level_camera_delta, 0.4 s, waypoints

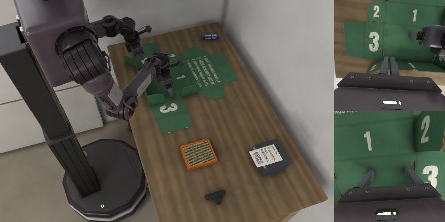R 6 1219 987, 17 98 5, 31 0 -95, 89. L -126 1119 1094, 23 97 8, 31 0 -95, 5. Base. Camera 1235, 0 82 57, 100 0 0

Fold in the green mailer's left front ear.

R499512498499500500501 L417517496499500504495 B500500500
